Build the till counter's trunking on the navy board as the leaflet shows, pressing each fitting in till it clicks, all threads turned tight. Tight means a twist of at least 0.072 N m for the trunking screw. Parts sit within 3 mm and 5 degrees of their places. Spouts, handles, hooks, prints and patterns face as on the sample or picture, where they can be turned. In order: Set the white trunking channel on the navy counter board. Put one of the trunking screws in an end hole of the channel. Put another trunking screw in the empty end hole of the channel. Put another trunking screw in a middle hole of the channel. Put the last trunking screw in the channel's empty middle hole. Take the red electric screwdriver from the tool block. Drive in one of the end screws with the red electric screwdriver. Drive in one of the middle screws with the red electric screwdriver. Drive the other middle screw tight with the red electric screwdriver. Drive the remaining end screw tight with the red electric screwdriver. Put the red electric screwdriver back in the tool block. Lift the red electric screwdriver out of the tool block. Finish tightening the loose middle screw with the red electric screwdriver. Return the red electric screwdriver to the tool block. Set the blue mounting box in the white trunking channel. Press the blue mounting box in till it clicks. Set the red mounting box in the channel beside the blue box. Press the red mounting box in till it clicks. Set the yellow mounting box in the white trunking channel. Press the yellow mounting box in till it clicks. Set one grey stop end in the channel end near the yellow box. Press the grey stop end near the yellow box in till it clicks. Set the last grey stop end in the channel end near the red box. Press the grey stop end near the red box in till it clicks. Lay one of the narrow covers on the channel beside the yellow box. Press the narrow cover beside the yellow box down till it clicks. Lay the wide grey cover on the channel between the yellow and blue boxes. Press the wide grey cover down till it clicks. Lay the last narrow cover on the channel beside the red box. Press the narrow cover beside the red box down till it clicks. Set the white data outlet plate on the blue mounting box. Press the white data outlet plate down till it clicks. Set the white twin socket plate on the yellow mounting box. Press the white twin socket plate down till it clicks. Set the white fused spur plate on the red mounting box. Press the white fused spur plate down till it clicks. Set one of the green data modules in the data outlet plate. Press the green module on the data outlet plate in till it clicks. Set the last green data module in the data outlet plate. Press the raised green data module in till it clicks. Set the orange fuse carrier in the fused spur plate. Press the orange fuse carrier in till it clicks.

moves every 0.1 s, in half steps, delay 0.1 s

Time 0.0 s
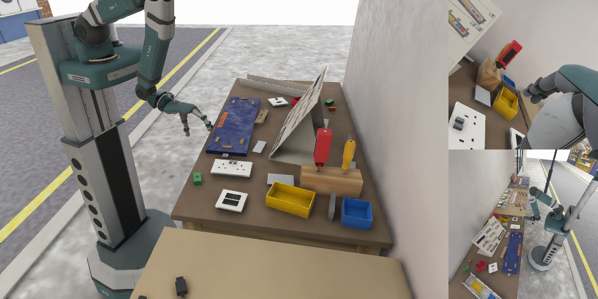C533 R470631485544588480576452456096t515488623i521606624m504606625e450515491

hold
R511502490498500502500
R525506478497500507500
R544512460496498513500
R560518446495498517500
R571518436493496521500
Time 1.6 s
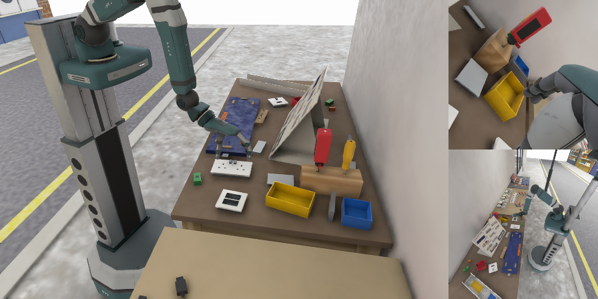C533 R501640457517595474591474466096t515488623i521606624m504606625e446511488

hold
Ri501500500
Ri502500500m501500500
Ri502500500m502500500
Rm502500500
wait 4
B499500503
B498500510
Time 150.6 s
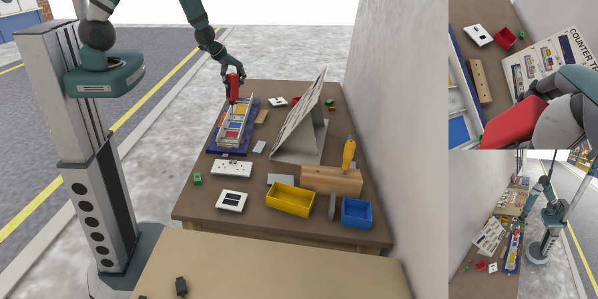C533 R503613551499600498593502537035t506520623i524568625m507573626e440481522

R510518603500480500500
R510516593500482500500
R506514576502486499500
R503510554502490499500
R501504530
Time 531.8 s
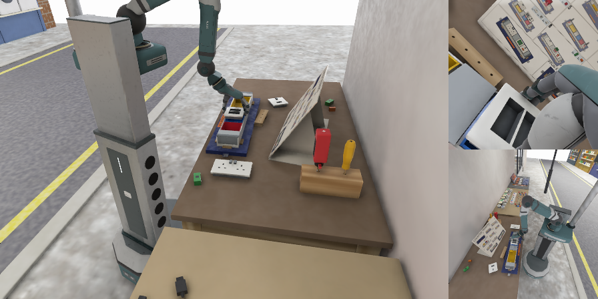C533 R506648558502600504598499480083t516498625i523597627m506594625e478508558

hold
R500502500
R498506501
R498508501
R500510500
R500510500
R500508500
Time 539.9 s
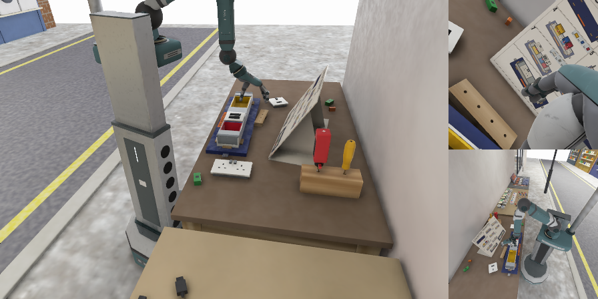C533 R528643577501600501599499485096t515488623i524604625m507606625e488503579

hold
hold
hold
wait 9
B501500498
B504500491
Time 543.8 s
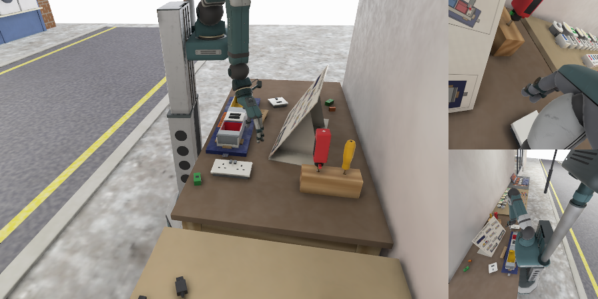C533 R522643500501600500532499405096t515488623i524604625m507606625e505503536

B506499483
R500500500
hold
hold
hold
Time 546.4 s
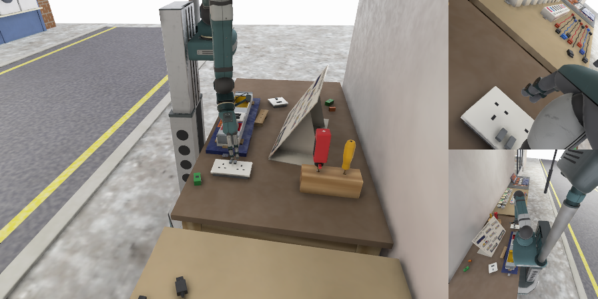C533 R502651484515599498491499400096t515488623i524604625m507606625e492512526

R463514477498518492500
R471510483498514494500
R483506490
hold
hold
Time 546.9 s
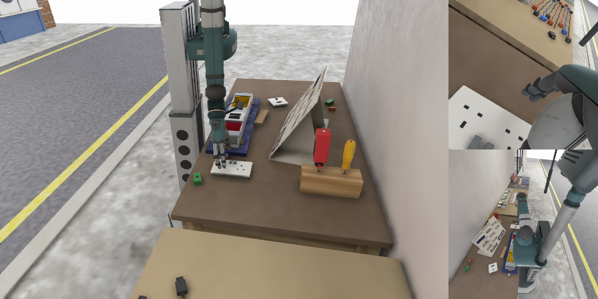C533 R494654478520598495475500403096t515488623i524604625m507606625e486517524

hold
hold
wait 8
R514514498500496500500
R526530497500494500500
R528542495500494500500
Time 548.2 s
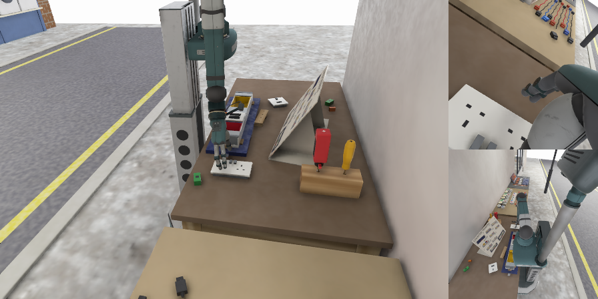C533 R496658477520598495478500402096t515488623i524604625m507606625e488520523

R524546496500494500500
R514542498
R504532501
R501518502
hold
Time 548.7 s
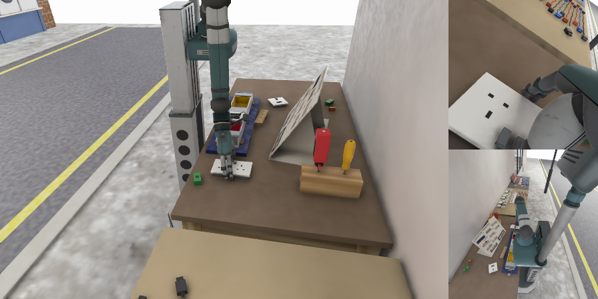C533 R500667477520598496480500402096t515488623i524604625m507606625e490528520

hold
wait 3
Rt500502501i500499500m500499500
Rt500511502i500495501m500495500
Ri500496500
Rt500507501i500504499m500495500
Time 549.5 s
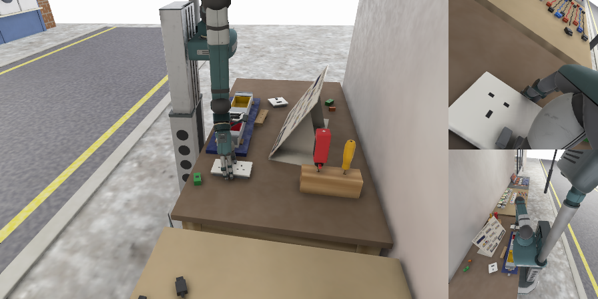C533 R499667477520598496480500402092t515494624i523599627m506603625e490529520

R500500500t500499500m500495500
Rm500495500
Rm500495500
Rm500495500
Rm500495500
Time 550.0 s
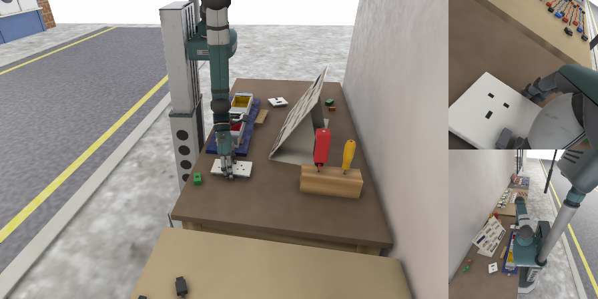C533 R499667477520598496480500402091t515494624i523604625m506596625e490529520

Rt500502500i500499500m500499500
Rt500508501i500497501m500498500
Rt500513502i500494502m500495500
Rt500514502i500494502m500493500
Rm500492500
Rt499512501i500496501m500490500
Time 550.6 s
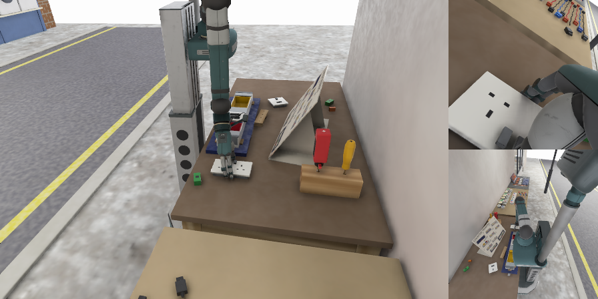C533 R500667477520598496480500402083t516499625i523599626m506595625e490529520

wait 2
R500482500
R498464501
R498452501
R501452502
R500468500
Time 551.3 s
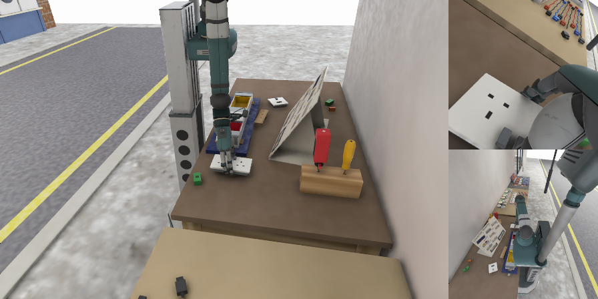C533 R499661477520598496480500402082t515499625i524598627m506594625e490523522

hold
hold
hold
R500474500
R502448501500498500500
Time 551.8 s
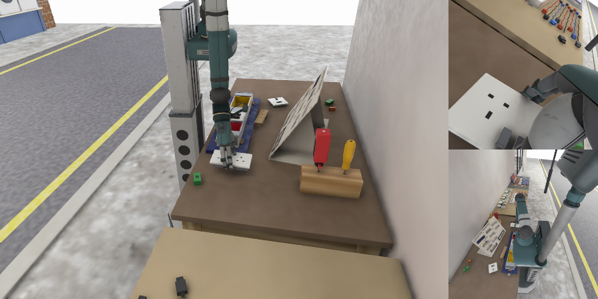C533 R499657477520598496480500402082t515499625i524598627m506594625e490519523

R508424506503494503500t501512501
R516416514504488507500
R527438524507480511500
R537470530508472514500
R542490532508468516500
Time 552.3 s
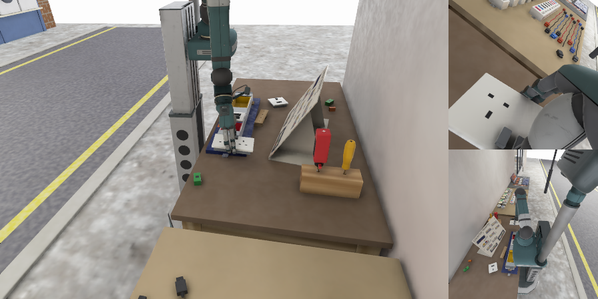C533 R502640480516599500489502401082t516499625i524598627m506594625e491503532

R542498532510468514500
R542498534510468514500
R540498535508468514500
R540500535508468514500
R540500533508468514500
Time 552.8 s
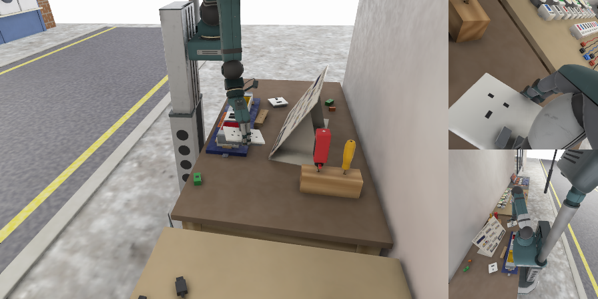C533 R513639490498599511521511403082t516499625i524598627m506594626e500499536

R540500533507468513500
R540500535507468513500
R540500535507466513500
R540500533507466513500
R540498533507466511500
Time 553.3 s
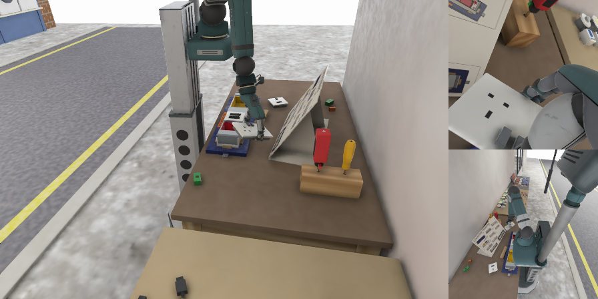C533 R522639499482597515547522415082t516499625i524598627m506594626e507497540

R538498533505466511500
R536500534505466511500
R534500535507468511500
R532500535507468511500
R529500538507466511500
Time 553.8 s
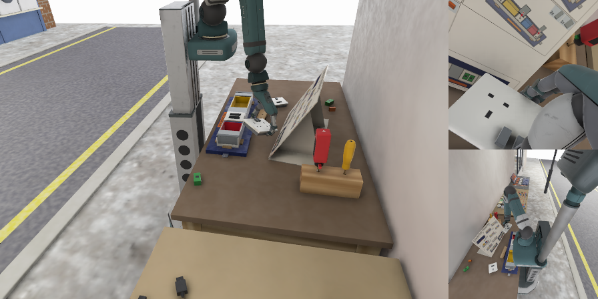C533 R530639507468594512567531432082t516499625i524598627m506594626e513496543

R523500541505466511500
R521500542505466511500
R519500541507466511500
R517500541507466511500
R517500541507466511500t499511501i499496501
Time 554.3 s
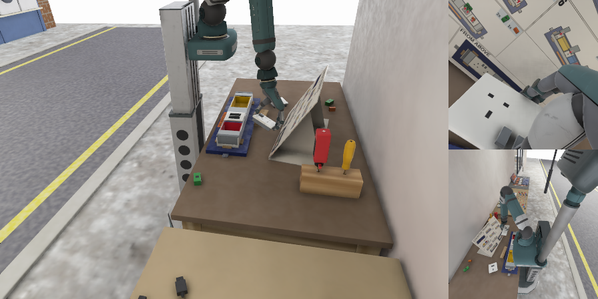C533 R536639517456590505581542458082t516499625i524598627m506594626e519495547

R517500541506466509500
R517500541504466509500
R517500541506466509500
R517500541506466509500
R515500540506466509500
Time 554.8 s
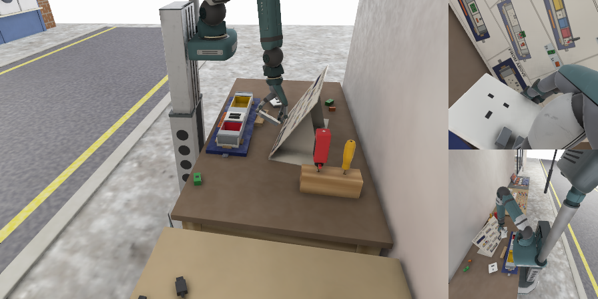C533 R539639528448585494585551488082t516499625i523598627m506594626e525495552

R515500540506466509500
R515500540506466507500
R515500540506466507500
R515500540506466509500
R514500536506468507500
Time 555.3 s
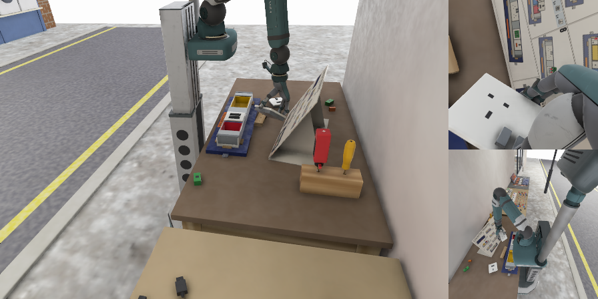C533 R543639538446582480580557518082t515499625i523598627m506594626e531495557

R511500532504470507500
R507500527503476505500
R506500521503482503500
R503498512502490501500
hold
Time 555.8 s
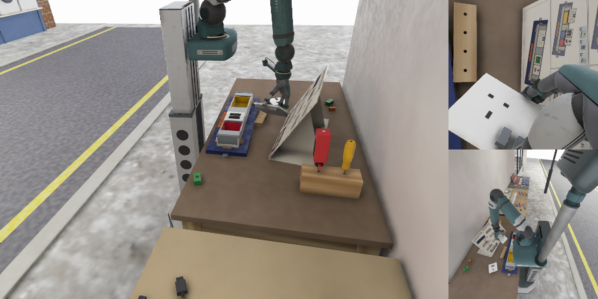C533 R546639546448580470570560539082t515499625i523598627m506594626e536495562

hold
R499500498
hold
hold
R500500500500500500500 B496500500
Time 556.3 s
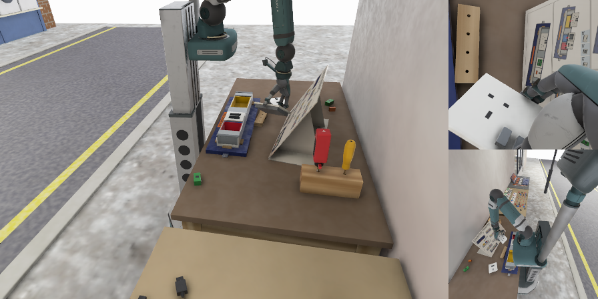C533 R546639546448580470569560540082t515499625i523598627m506594626e536495562

B485500499
R498498501 B474500498
B471500498
B481500498
hold
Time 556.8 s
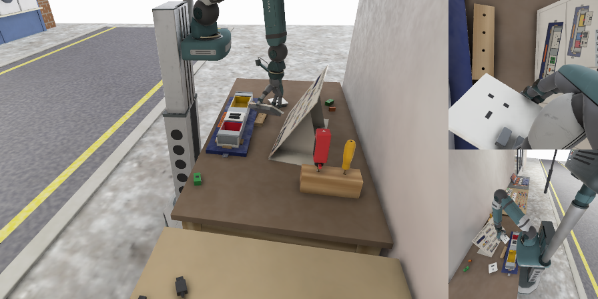C533 R537639547448580470569560540082t515499625i523598627m506594626e527495563

hold
hold
hold
hold
hold
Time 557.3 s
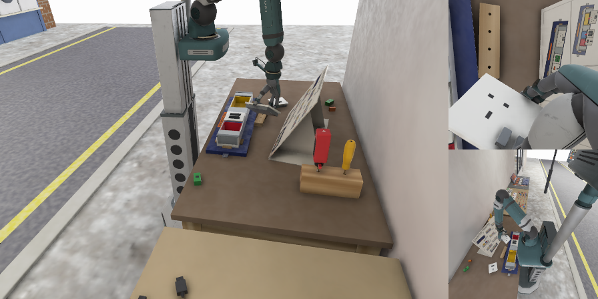C533 R535639547448580470569560540082t515499625i523598627m506594626e525495563

hold
hold
hold
R501500502500498500500
R500500508501492502500
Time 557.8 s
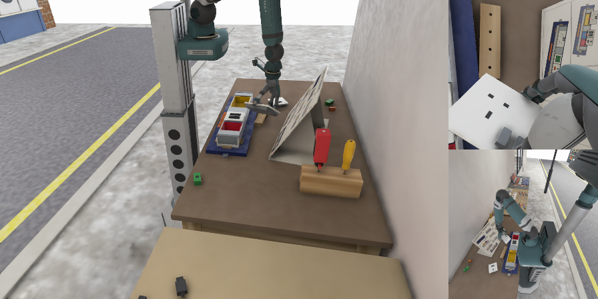C533 R535639547448580470569560540082t515499625i523598627m506594626e525495563

R498500517503484503500
R495498528506476507500
R495498535506468509500
R495500536506466507500
R495500536508466508500
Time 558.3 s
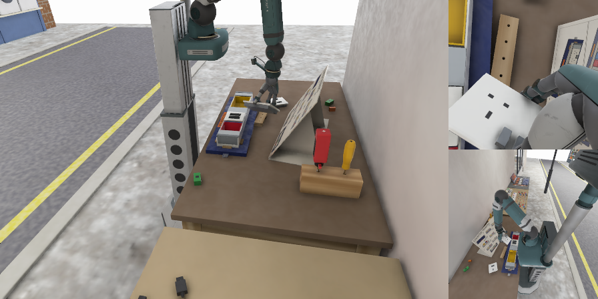C533 R535639552450579464558561554082t515499625i523598627m506594626e527495566

R493500537508464508500t498511501m501491500
R493500535508464508500
R493498535508466508500
R495498535508466506500
R495500535508464506500
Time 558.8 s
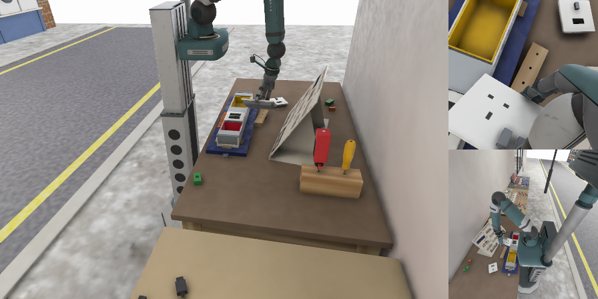C533 R534639563459579453530560575082t514499625i523598627m507594626e532495574

R494500533508466508500t501511501
R494500533508466508500
R492498533510466508500
R492498531510466508500
R492500531510466506500
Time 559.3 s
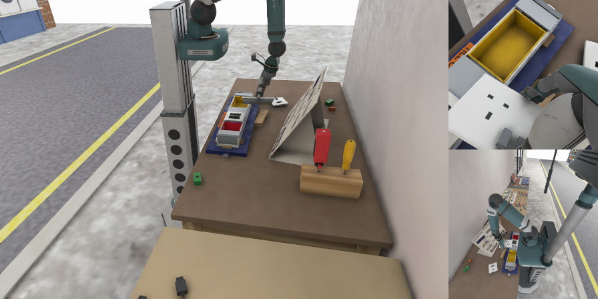C533 R532639572470580448499554584082t514499625i523598627m507594626e536496581

R494500531510466506500
R491498529510466508500
R487498528511466510500t502512501m500491499
R486500526510466508500
R484498525512466507500
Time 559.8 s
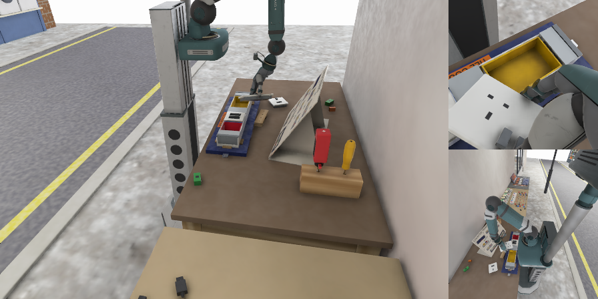C533 R531639580481583447471546584082t515499625i523598627m507594626e538496587

R482498526513466509500
R480498524513466509500
R480498524513468509500
R481498522513468509500
R481500522513468511500
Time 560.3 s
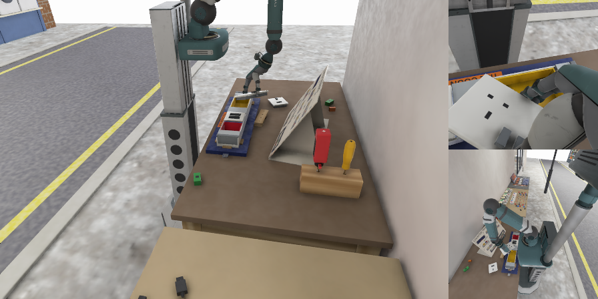C533 R526639587490587452443534574082t516499625i523598627m506593625e540497594

R479500522513468511500
R481498524513468509500
R481498524513468509500
R481498522513468511500
R481498522513468511500
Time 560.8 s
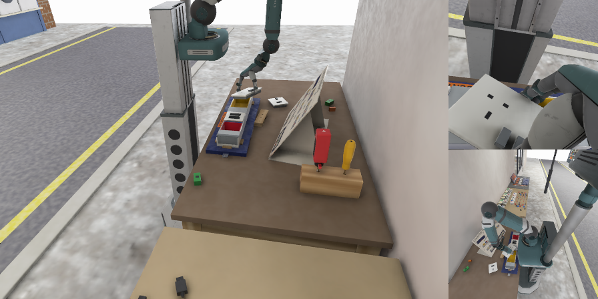C533 R521639593496592460420520556082t516498625i523598627m506593625e542498601

R481500522513468511500
R481502522515468510500
R483504521513468511500t499512501i500498500m500492500
R486518518511472511500
R489534513510478508500
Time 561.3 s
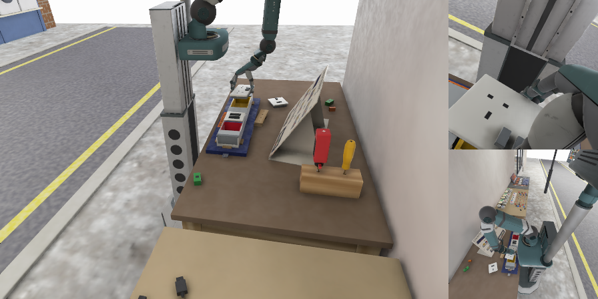C533 R516640600496596471405506531082t516498625i523598627m506593625e543500609

R493540506505488505500
R498538501
R499524498
hold
R500500500
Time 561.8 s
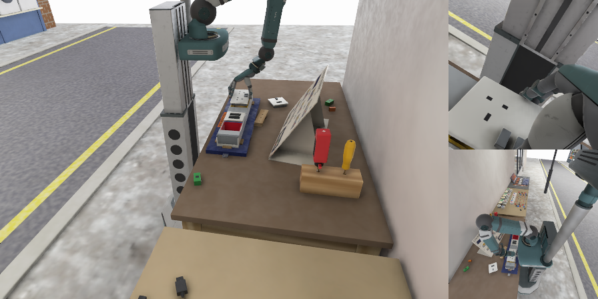C533 R515649602495597475402500521082t515498625i523597627m506593626e549511613

hold
hold
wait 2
R502498499
Rt501513501m500493500
hold
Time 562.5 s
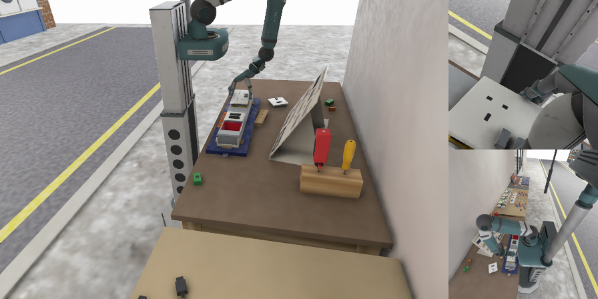C533 R515649602495597475402501521082t515498625i523597627m506593626e549510613

hold
R498500499
R498502499
R498506501499500502500
R500508500
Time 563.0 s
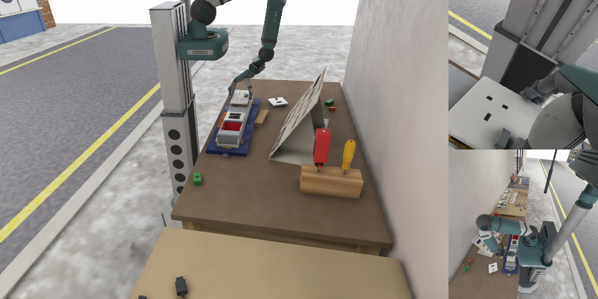C533 R515649602495597475402500521082t515497625i523597627m506593626e549511613

R500508500499502502500
R500510500
R500510500500500500500
R500510500
R500506500
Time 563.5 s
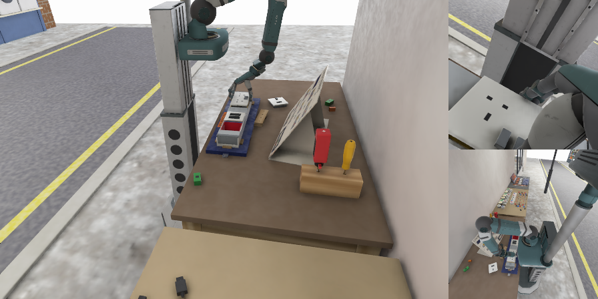C533 R515652602493596474402499521082t515498625i523597627m506593626e551514613

R500502500
hold
Rt502513502
hold
Rt501507501i499500500m500497500
Rt499500500i500501500m500499500
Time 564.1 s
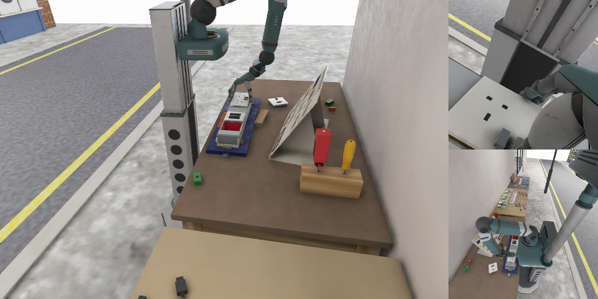C533 R515652602493596474402499521083t515497625i523597627m506593626e551515613

Rt500498500i500502500m500502500
Rt500497500m500504500
Rt500498500m500503500
hold
Rt500498500m500505500
hold
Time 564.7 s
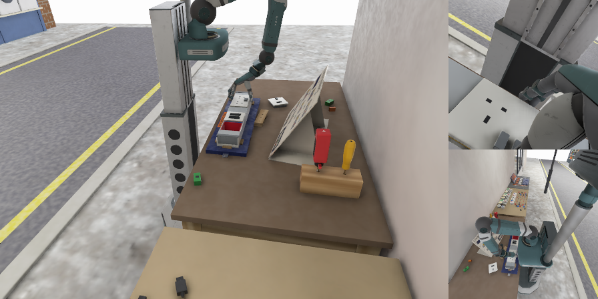C533 R515652602494596474402499521089t515493625i523597627m506597626e551515613

Ri500504499
hold
hold
R500488500i501502499
R500476500t500506500i501498499m500495499
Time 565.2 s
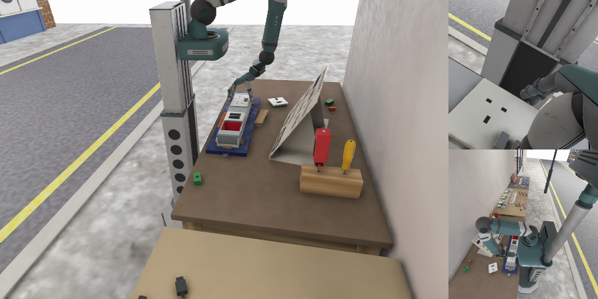C533 R515652602494596474402499521094t515492624i523601626m506601626e551515613

R498468501t500512500i500492499m500489499
R498468499t500511500m500488500
R491480498503496497500t500510499i500496498m500494500
R485496500507492494500t500505500i500493499m500495500
R477502500509490494500t500503500i500495500m500496500
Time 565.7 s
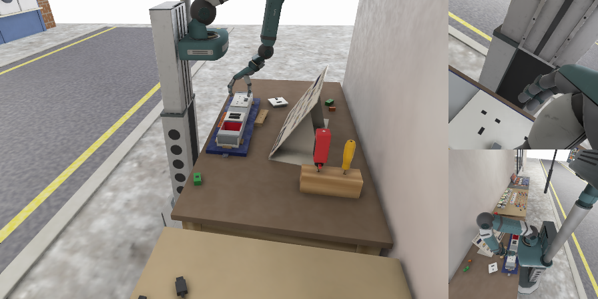C533 R513646602496597476402501520070t515506624i524591625m506590625e547507613

R475504500509488494500i500495500
R475504500510488491500t500505500i500499500
R475506498510488491500t499500500
R475508498508488492500t499500500i500499500
R477510500507490494500t500499500
